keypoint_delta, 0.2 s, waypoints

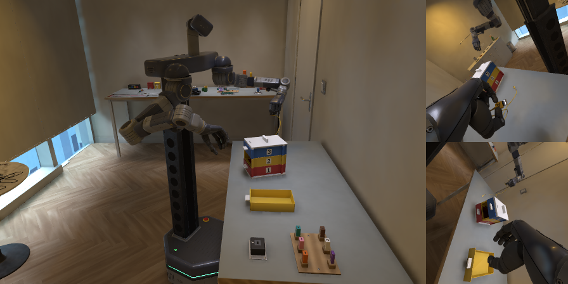R 6 478 1141, 43 90 -11, 49 -13 86, 33, tips 15 23 124, 21 71 126, 4 71 125, -12 71 121, -28 74 109. L 365 525 1773, -10 97 -20, 55 22 80, 4, tips 18 -33 107, 19 -59 109, 6 -45 62, -11 -42 56, -22 -42 51. Base. Camera 1570, -1 36 93, 100 4 0

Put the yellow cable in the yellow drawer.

R500500500502500504497501496t500501500i500500500m500500500r499500500l500500500 L498473503496497487506497491t500494497i501509495m500501501r500500500l500500500 B500500500
